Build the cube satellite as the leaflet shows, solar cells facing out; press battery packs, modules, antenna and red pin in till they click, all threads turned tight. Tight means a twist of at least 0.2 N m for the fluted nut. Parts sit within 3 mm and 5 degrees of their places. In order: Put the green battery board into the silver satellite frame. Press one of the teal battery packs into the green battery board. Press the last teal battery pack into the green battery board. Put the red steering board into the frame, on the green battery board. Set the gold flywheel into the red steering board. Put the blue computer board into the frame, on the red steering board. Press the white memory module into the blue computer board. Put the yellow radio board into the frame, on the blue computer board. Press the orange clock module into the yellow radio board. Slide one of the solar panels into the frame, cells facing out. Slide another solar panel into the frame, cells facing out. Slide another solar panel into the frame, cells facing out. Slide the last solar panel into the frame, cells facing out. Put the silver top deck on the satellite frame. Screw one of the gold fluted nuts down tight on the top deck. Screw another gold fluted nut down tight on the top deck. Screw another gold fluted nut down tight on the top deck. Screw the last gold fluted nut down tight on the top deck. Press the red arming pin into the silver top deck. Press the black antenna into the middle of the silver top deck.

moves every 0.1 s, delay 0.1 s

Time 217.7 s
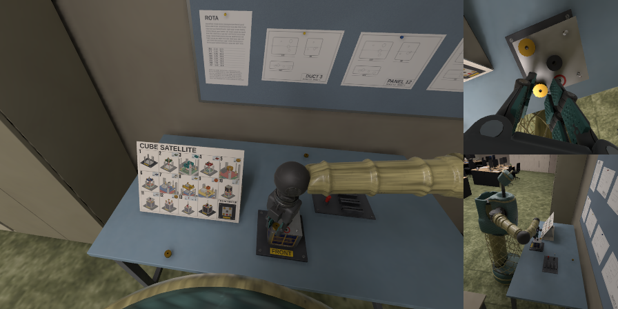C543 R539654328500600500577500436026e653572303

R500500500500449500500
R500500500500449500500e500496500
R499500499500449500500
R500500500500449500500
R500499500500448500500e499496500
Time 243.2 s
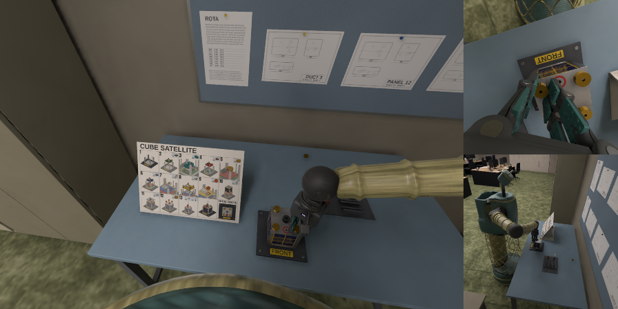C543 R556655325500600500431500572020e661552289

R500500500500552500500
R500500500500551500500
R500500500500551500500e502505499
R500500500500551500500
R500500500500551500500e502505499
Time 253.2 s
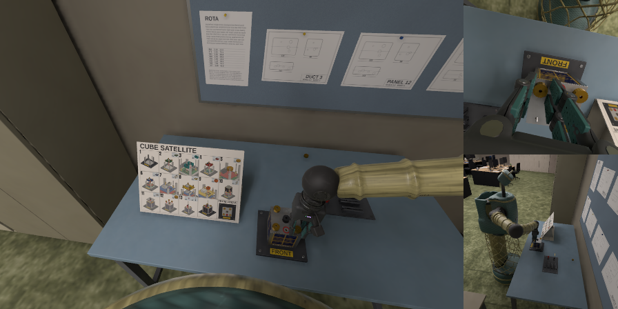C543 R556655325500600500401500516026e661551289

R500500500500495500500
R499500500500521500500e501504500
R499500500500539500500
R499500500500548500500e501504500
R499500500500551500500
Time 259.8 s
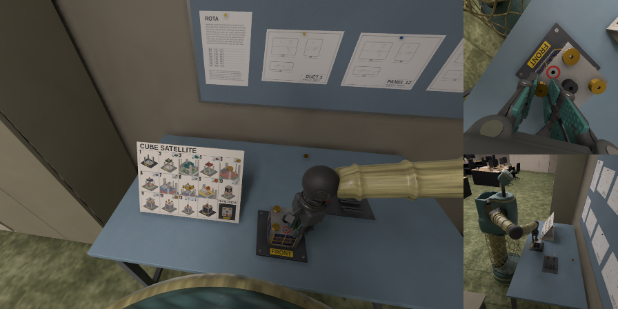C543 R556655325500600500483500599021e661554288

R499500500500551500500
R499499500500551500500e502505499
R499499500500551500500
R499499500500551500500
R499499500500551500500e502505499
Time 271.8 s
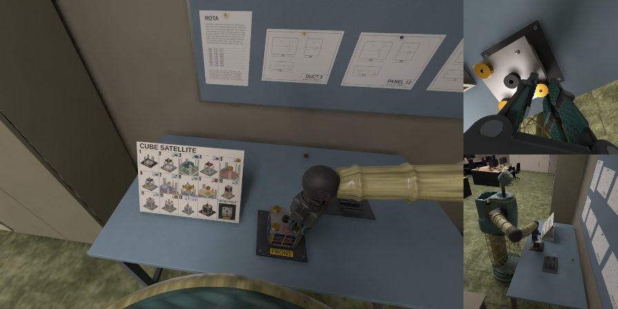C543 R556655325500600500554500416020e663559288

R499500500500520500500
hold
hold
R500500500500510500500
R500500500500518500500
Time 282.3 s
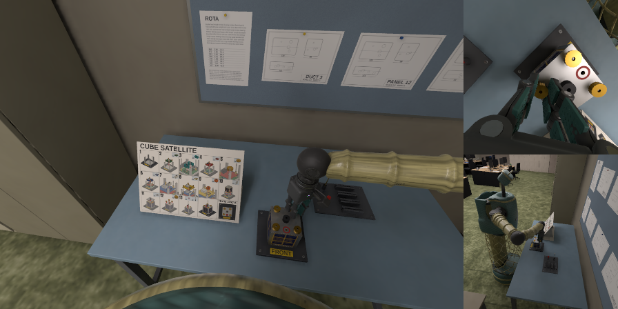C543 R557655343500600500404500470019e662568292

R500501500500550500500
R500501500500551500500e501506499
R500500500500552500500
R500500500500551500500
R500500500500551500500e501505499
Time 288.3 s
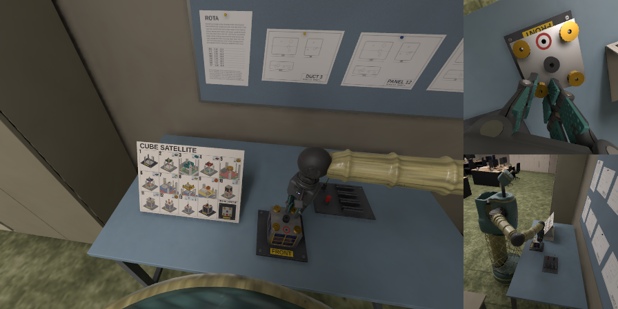C543 R557655343500600500435500576020e662571291

R500500500500551500500e501504499
R500500500499551500500
R500500500499551500500e500506500
R500500500500551500500
R500500500500552500500e502505498
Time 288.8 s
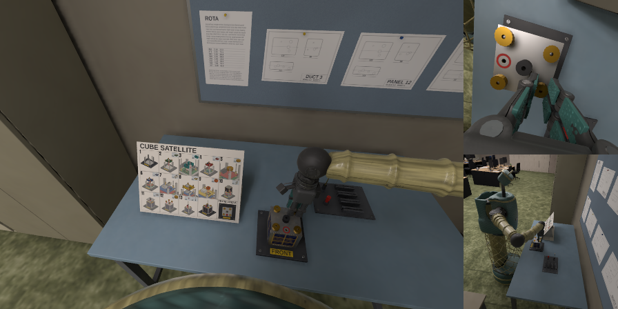C543 R557655343500600500517500599020e663573291

R500500500500552500500
R500500500500551500500e501505499
R500500500500551500500
R500500500500551500500e501503499
R500500500500550500500
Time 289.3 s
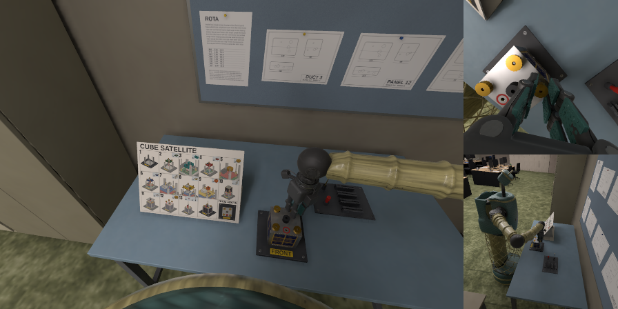C543 R557655343500600500595500531020e663576291

R500500500500551500500e501504499
R500500500500551500500
R500500500500550500500e501505499
R500500500500544500500
R500500500500534500500
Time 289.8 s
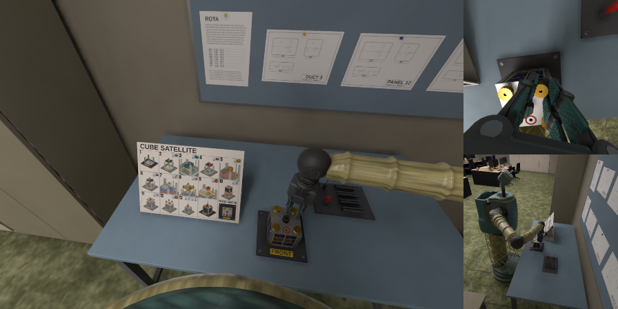C543 R557655343500600500580500440020e663577290

R500500500500519500500
R500500500500506500500
hold
hold
R500498500500486500510e501503499
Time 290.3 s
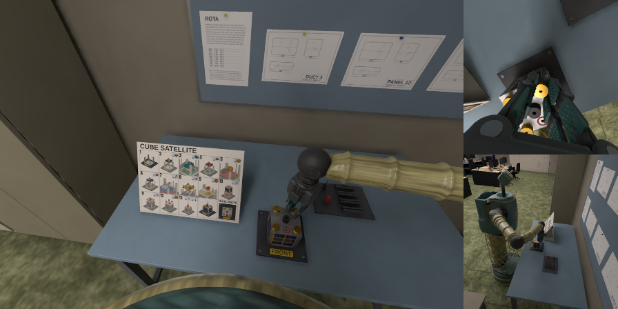C543 R557655343500600500563500423020e663578290

R500495500500471500507
R500495500500460500500
R499497500500452500500e499495501
R499499500500449500500
R499500500500450500500e499497501
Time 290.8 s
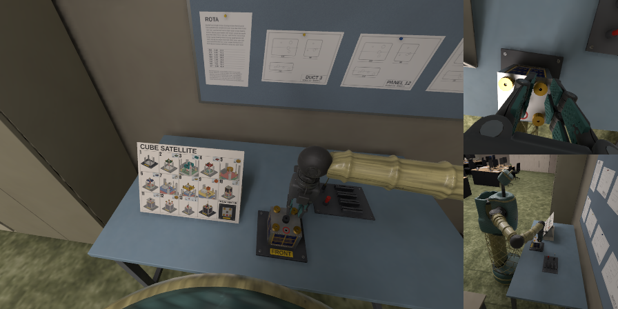C543 R557654343500600500598500480027e663577290

R500500500500450500500
R500499500500449500500e500498500
R500499500500449500500
R499501499500449500500
R499500500500448500500e499499501
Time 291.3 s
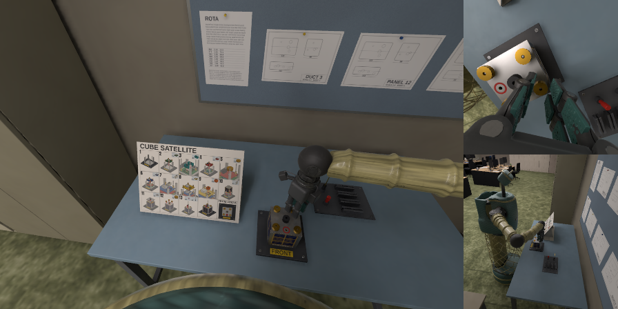C543 R557654343500600500572500570027e663574290

R500499500500449500500
R500500500500450500500
R499500500500450500500e498497502
R499499500500449500500
R500500500500449500500e500498500
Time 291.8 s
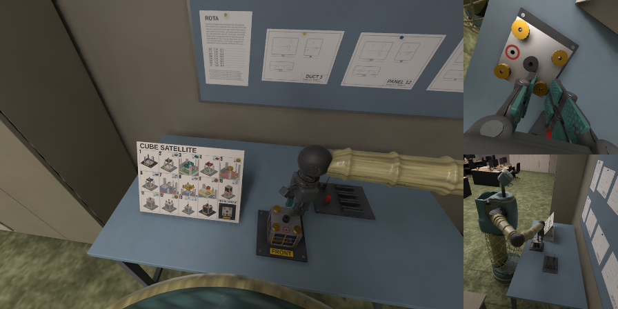C543 R557653343500600500482500598027e663572291

R500500500500449500500
R500500500500449500500e500498500
R500500500500450500500
R500500500500450500500e500498500
R499500500500449500500
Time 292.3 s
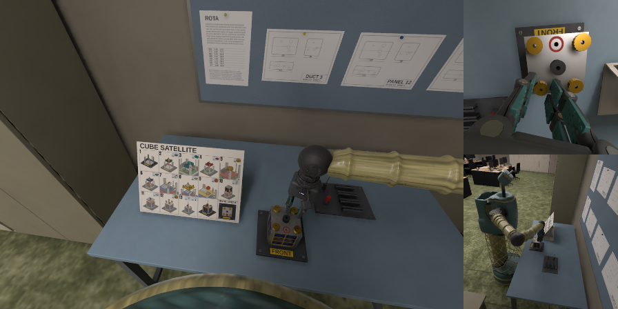C543 R558653343500600500412500548027e662571291

R499501500500449500500e498498502
R499502500500451500500
R500504500501458500500
R500503500501469500485e500500500
R500501499500495500500
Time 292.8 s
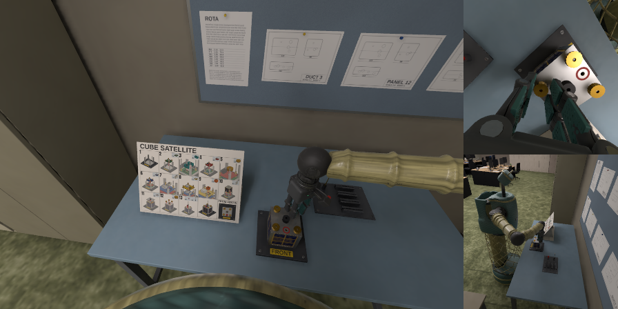C543 R557655343500600500411500454027e662569291

R500500500500521500500
R500500500500538500500e501504499
R500500500500548500500
R500500500500551500500e500504500
R500500500500551500500
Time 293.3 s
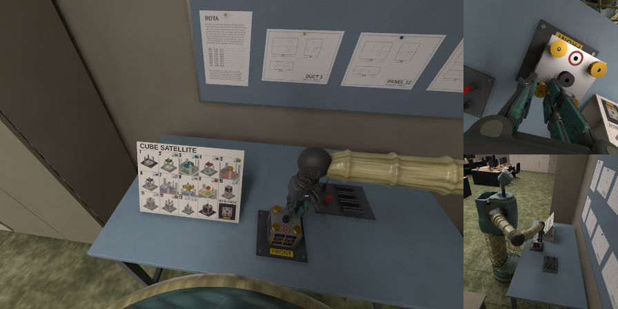C543 R557655343500600500400500498021e662570291

R500500500499552500500e500505500
R500500500499552500500
R500500500500551500500e501505499
R500500500500551500500
R500500500500550500500e501503499
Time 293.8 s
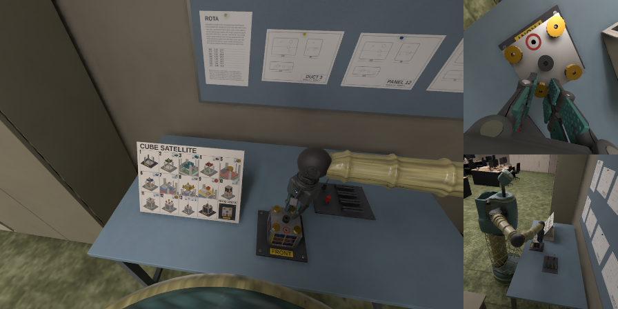C543 R557655343500600500443500582021e663573291

R500500500500550500500
R500500500500551500500e501505499
R500499500500551500500
R500499500499551500500e501506499
R500499500499550500500
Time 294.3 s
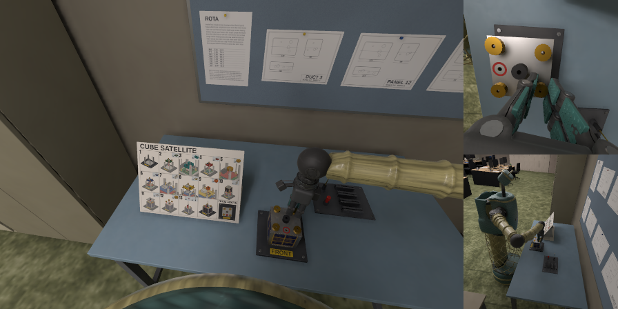C543 R557655343500600500545500589021e663575291

R500499500500551500500
R500499500500552500500e502504498
R500499500500551500500
R500499500500551500500e502505498
R500499500500550500500
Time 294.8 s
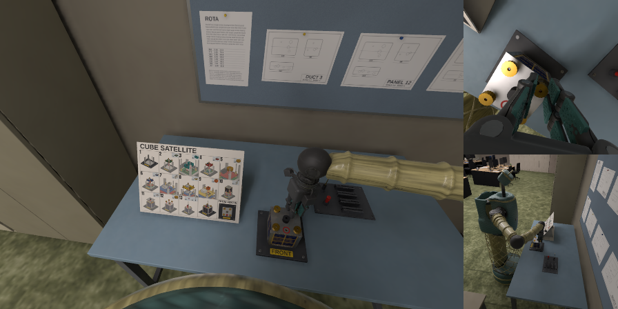C543 R557655343500600500599500512021e663577290

R500499500500551500500e501504499
R500499500500550500500
R500499500500543500500e500504499
R500499500500533500500
R500499500500519500500
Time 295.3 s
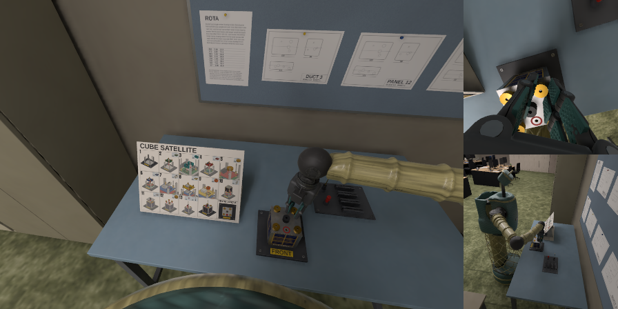C543 R558655343500600500571500430021e664579290

hold
hold
R500497500500486500510
R500495500500471500506e500496501
R499494500500459500500e500496500
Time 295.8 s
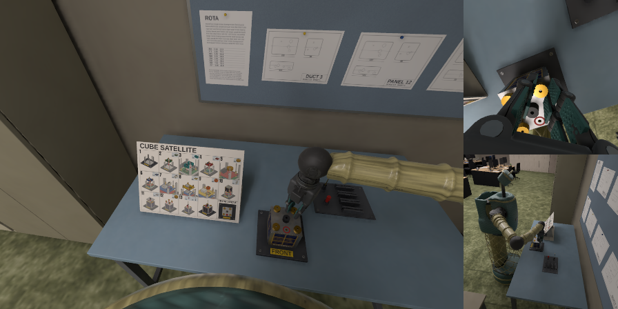C543 R558655343500600500569500428022e664579290

R499497500500452500500e499496501
R499499500500450500500
R499499500500450500500
R500499500500449500500e499498501
R500500500501449500500
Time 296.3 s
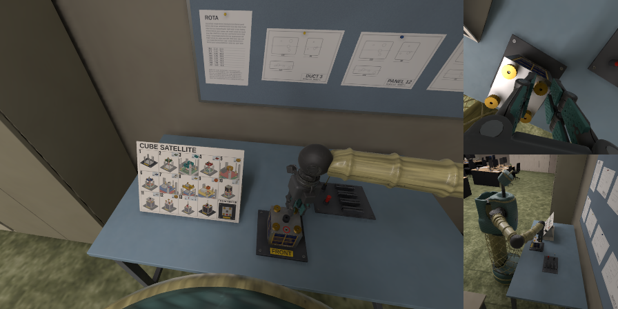C543 R557653343500600500598500518027e663575290

R500501500501449500500
R500501499500449500500e500497500
R499499500500449500500
R500499500500449500500e500498500
R500499500500450500500
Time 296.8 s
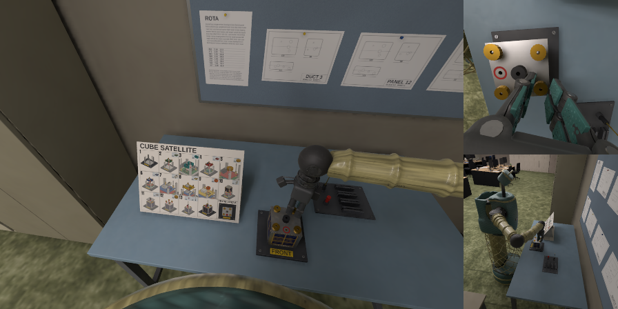C543 R557653343500600500539500592027e663574290

R500500500500449500500e500498500
R499500500500449500500
R499500500500449500500
R499499500500450500500e498497502
R500499500500450500500
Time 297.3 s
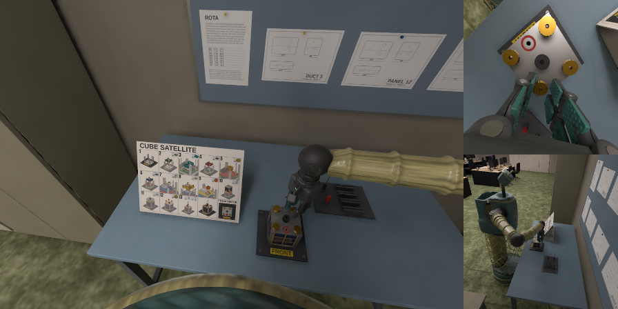C543 R557653343500600500453500588027e663572291

R500500500500449500500e499498501
R500500500501449500500
R500501500501449500500e499499500
R500501499500449499500
R499502499500451499500e500499501
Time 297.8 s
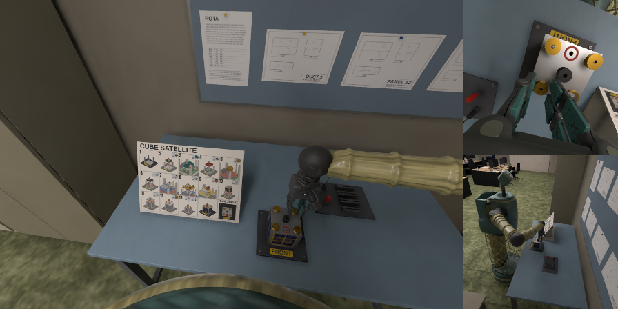C543 R557653343500600501400500501027e663571291

R499504500500457500500
R500504500500468500485
R500502500500494500500
R499500500500521500500e502504499
R500500500500539500500
